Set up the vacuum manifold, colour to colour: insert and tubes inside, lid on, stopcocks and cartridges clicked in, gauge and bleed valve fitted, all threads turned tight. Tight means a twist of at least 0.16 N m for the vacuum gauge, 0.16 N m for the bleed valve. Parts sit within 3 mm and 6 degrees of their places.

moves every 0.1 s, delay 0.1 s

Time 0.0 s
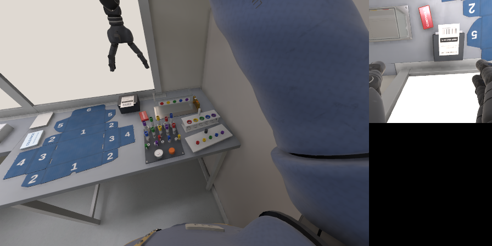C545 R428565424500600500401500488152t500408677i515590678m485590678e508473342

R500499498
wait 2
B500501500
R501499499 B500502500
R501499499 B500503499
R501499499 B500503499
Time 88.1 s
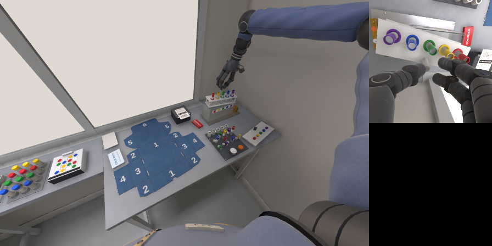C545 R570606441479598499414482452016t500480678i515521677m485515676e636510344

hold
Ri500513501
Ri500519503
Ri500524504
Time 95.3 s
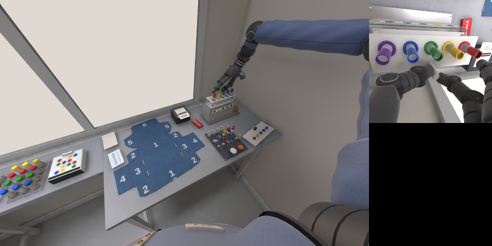C545 R571614442466594502415470457038t500495675i515591678m485521678e645519339

R498504499
hold
hold
R499497498
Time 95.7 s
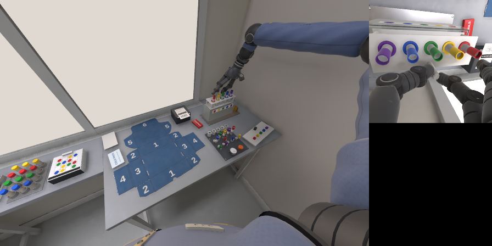C545 R571616442467594502415471457038t500495675i515591678m485521678e644520340

hold
R499499498
R499505499
R499512498
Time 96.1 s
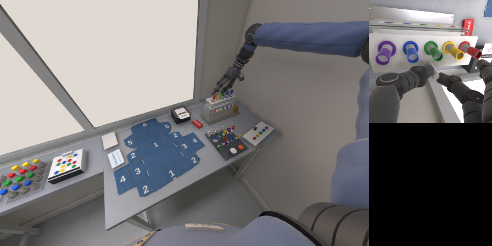C545 R571616441467594502415471457038t500495675i515591678m485521678e645520340

R500522498501500500500
R500528497e503515502
R500529497502500501500e505515500
R500523497503500501500
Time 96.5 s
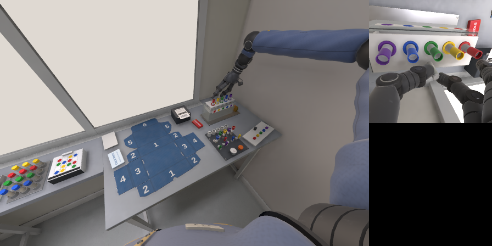C545 R571626441467594502415471456038t500495675i515591678m485521678e646524340

R500520496502501501500
R500515497
R499513498
R499512499
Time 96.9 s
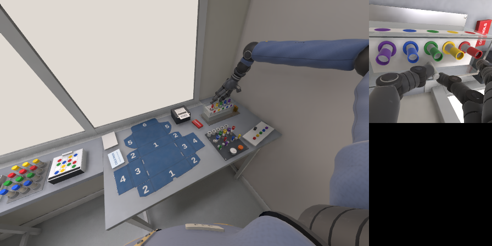C545 R571635440466594505415471456038t500495675i515591678m485521678e648529339

R499510499
R499507499
R499503498
hold
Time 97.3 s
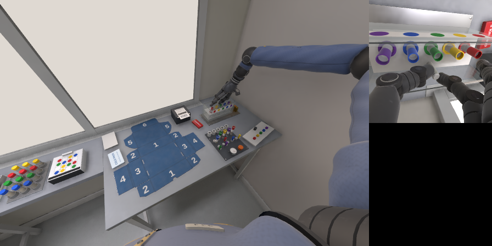C545 R571640440466594505415471456038t500495675i515591678m485521678e648532340

hold
hold
R499497499501500500500
R499496499502500501500
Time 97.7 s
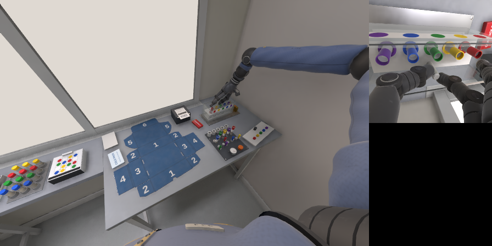C545 R571641440466594505415471456038t500495675i515591678m485521678e648532340

R499497499
R499499498
R499499499
hold
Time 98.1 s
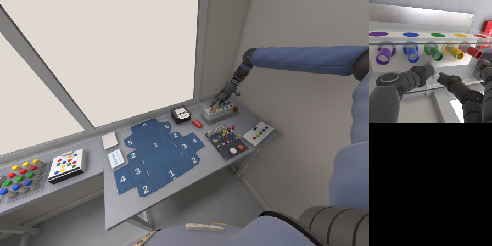C545 R571641441465593507415471456038t500495675i515591678m485521678e649533339

hold
hold
Rt500484500m500503500
Rt500488498m500505500
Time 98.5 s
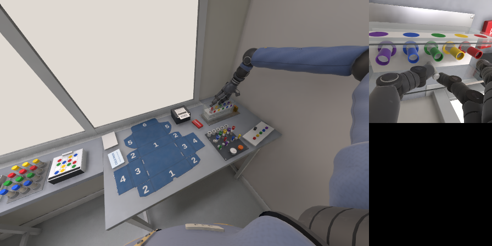C545 R571641441465594507415471456038t500495675i515591678m485521679e649533339

Rt500489496m500507500
Rt500490500
R499499498t500493503m500501500
Rt500495504m500498500
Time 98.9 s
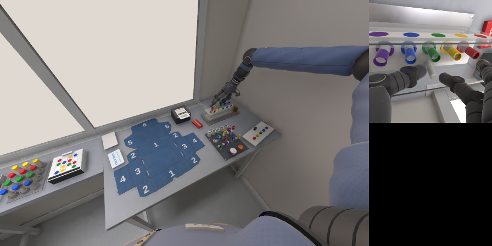C545 R571641441465593507415471456057t500480673i515591678m485527678e649533339

Rt500498503
R499498499
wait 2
R499495499
R499491499
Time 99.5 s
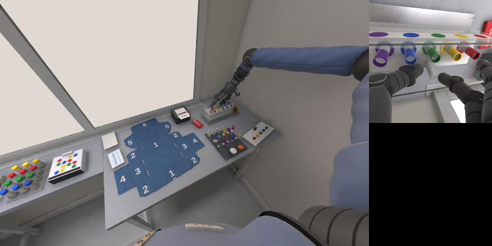C545 R571641441465593507415471456059t500476676i515591678m485525678e649533339

R499485499
R499480498
R499476498e497488500
R499476498e497489500
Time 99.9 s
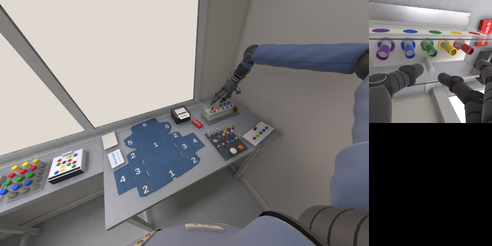C545 R571636441465593507415471456059t500476676i515591678m485525678e650531338

R499483499
hold
hold
hold
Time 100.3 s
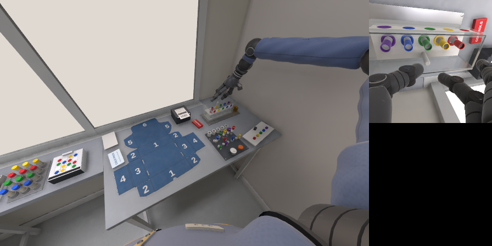C545 R571629441465593507415471456059t500476676i515591678m485525678e650527338

R497502497499498499500
R496507495499495499500
R495512494499494499500
R495516494498494500500
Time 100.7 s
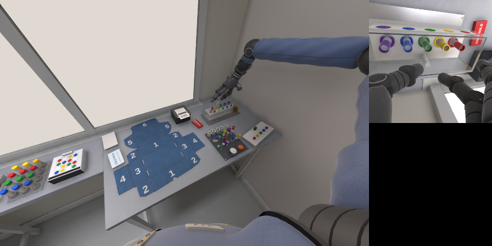C545 R570631440466594505416472453059t500476676i515591678m485525678e648527339

R497519496499496500500
R498520498
R498514498
R497506498
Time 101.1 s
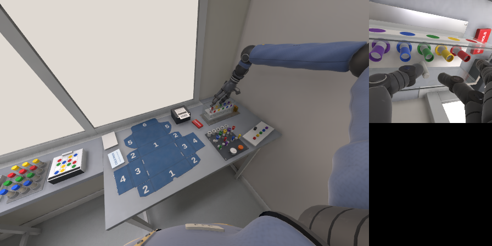C545 R569639439466594501419471449059t500476676i515591678m485525678e647531341

R496501499
R495498499
R496498499
Rt500499501
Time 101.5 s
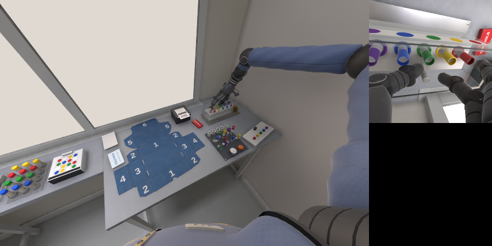C545 R568641439466594501419471449059t500476676i515591678m485525678e646532342

hold
Rt500499500
hold
R500497499t500500499
R501495499
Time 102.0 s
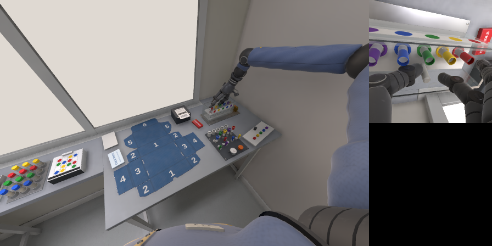C545 R568641439466594501419471449060t500475677i515591678m485525678e646532342

R501487498t500501500
R501478498e497488500
R500471498e496485500
R499469499
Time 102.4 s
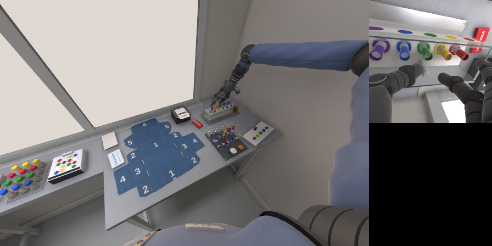C545 R568636438465594501419471449059t500476677i515591678m485525678e646529341

R499479499
R499491499
hold
hold
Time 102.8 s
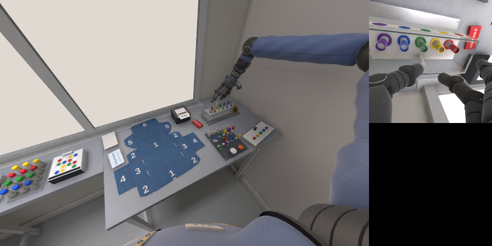C545 R569629439465594501419471449059t500476677i515591678m485525678e647525340

R499491498t500481500i500473503m500519499
R502483496500498499500t500470500i500462500m500528500
R512479488500490497500t500466500i500477498m500532500
R522482479500482496500t500471500i500500497m500528500
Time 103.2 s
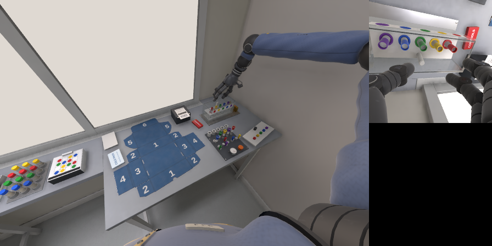C545 R570625438466594500420472447076t500454677i515561680m485545679e647524339

R532492471501475495500
R539502466501470493500
R541510463502468493500e506487490
R540514464502468493500
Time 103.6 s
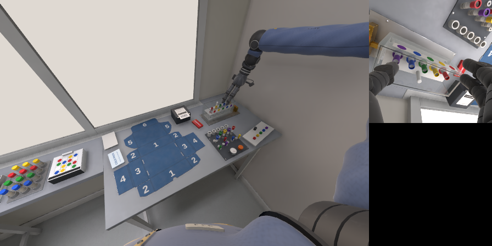C545 R584623425475596491444478420112t500432677i515566678m485567679e649518335

R539517464503468494500i500501500
R539518464504469494500
R540520464504470494500
R539521464505470495500e521503477
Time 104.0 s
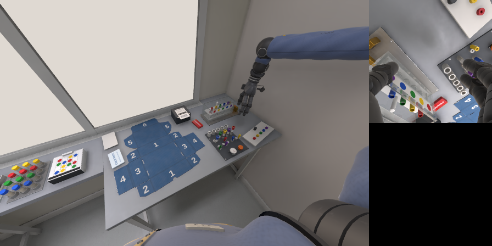C545 R601631410488599488484486402113t500431677i515567678m485567678e656515327

R538522465505470496500
R537522465505470497500e530520469
R537523466505472497500e534530464
R536525467506473498500e533532461
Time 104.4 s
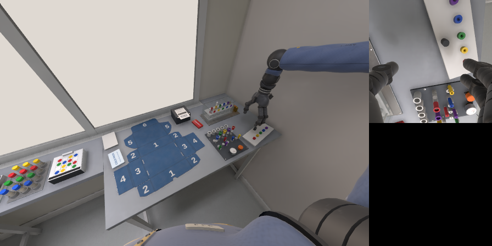C545 R617642396497600492527494404113t500431677i515567678m485567678e668519314

R530522472505477498500e528534465
R523519477504482499500e523531469
R515514485502488499500e515521479
R508509492501493499500
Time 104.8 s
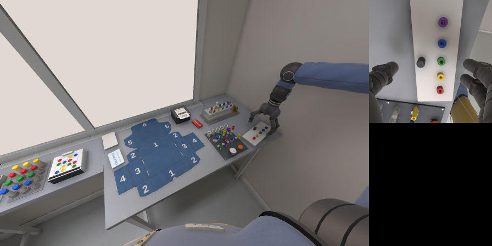C545 R629651385500600499555499416113t500431677i515567678m485567678e679533298

R503504496
R500500498500499500500
hold
hold
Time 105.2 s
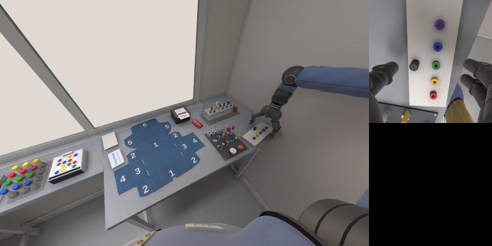C545 R630653384500600499559499419113t500431677i515567678m485567678e682535295

R499503499
R499509499e501509501
R499515498501501500500e501513501
R499517498e501512501
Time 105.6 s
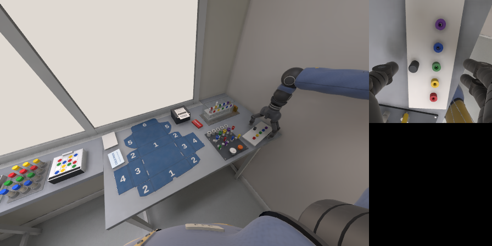C545 R630656384500600499559499419113t500431677i515567678m485567678e682537296

R499514498
R499509499
hold
hold
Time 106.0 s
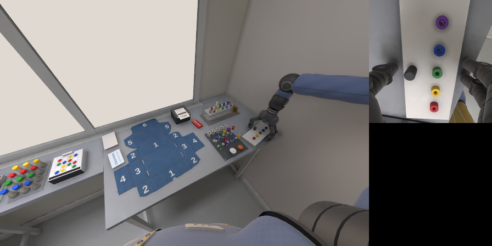C545 R630662384500600500558500418113t500431677i515567678m485567678e682540296

hold
Rt500508500i500492500m500493500
Rt500512500i500488500m500489500
Ri500488500m500489500
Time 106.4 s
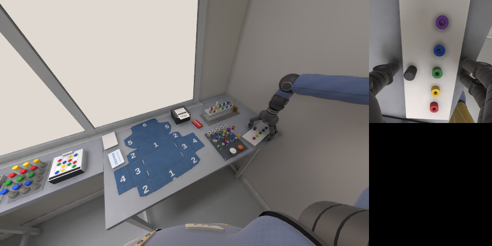C545 R630662384500600500558500418105t500436677i515563678m485564678e682540296

Rt500506500i500488500m500489500
Rt500493500i500499500m500501500
Rt500501500i500495500m500497500
Rt500512500i500491500m500492500
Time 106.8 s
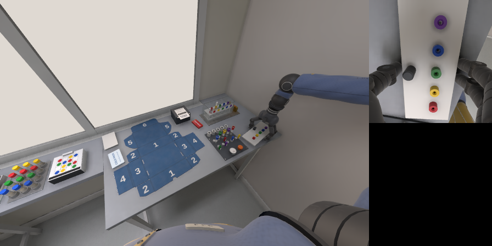C545 R630662384500600500558500418097t500437677i515556678m485557678e682540296

Rt500519499i500485499m500485499
R499494499
R499487499t500521498i500480498m500482498
R499476499m500482498
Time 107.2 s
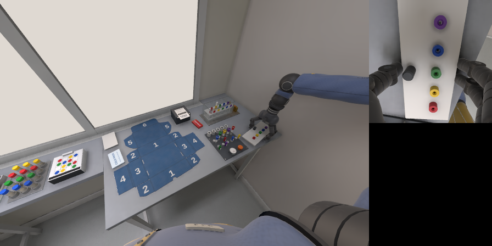C545 R630661384500600500558500418092t500440677i515554678m485554678e682540296

R499465498t500521498
R497462500
R493466504e496489505
R484472511499501500500e490483516
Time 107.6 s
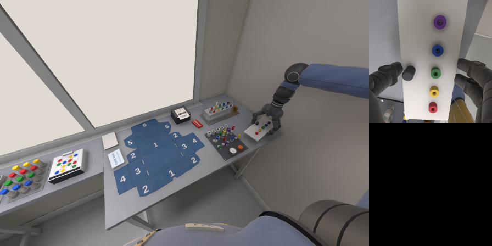C545 R630648385500600501558501418091t500440677i515553678m485554678e683539293

R472475522499502500500
R463477529500503500500
R458478533500503499500
R456479533500503500500
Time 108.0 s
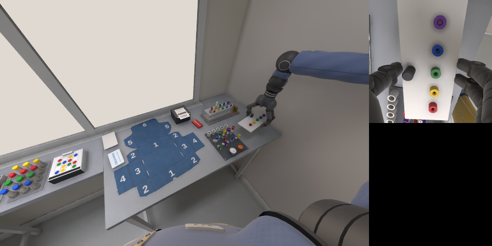C545 R618639394500600500555500417091t500440677i515553678m485554678e676530304

R457480533500503500500e467481541
R457481534501504500500e466482539
R456482534501504500500e463484539
R455484534500503501500e462488538
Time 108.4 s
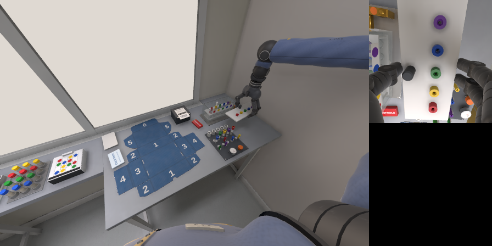C545 R601632409500600499551499414091t500440677i515553678m485554678e663522321

R456485535500503501500e460490537
R457486535501504500500e460492535
R457489534501504500500e459495534
R460492531501503500500e461497530
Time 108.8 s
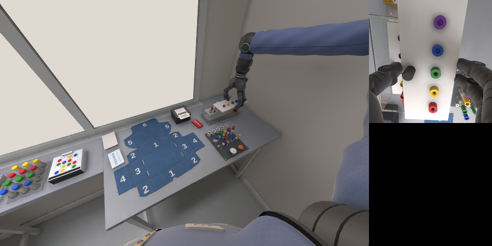C545 R584627425500600499546499411091t500440677i515553678m485554678e646516337

R465496526501502500500
R475500518501502500500
R485503510
R493504504
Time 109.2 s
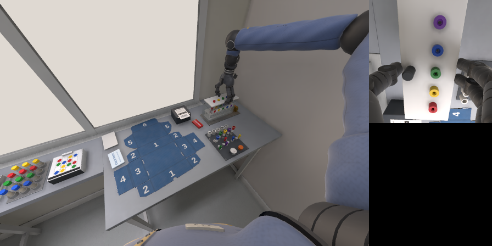C545 R571626435500600499543499410091t500440677i515553678m485554678e632515348

hold
R499498499
hold
hold
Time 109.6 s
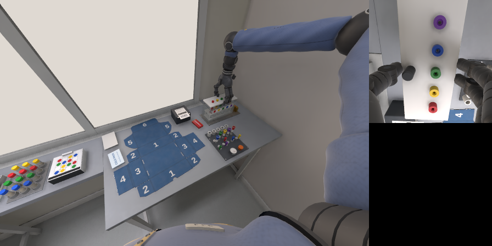C545 R570628436500600499543500410091t500440677i515553678m485554678e630516350

R500503498501500500500
R500508497
R501510497501501500500
R500507498
R499506498
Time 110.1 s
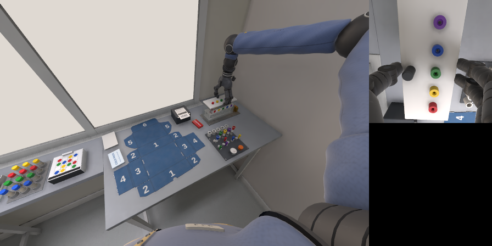C545 R571631436500600500542500409091t500440677i515553678m485554678e632517349

R498504498
hold
R499499499
hold
